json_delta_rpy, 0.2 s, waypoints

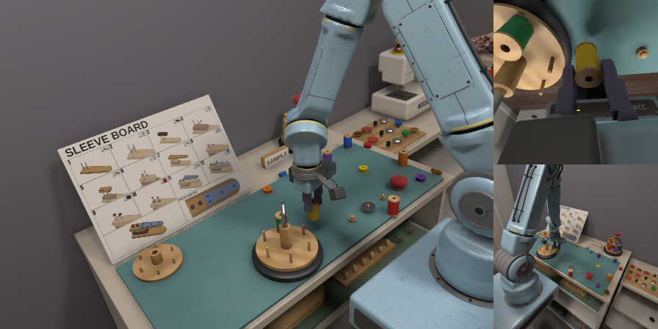R 387 106 96, 1 -1 -100, 13 -99 1, 26. Camera -135 595 645, 72 -47 -51, -60 -79 -12

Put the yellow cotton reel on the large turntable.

{"arm": {"position": {"x": 7.5, "y": 31.0, "z": 36.0}, "rotation": {"roll": 0.1, "pitch": 0.1, "yaw": 0.1}, "grip": 0.00}}
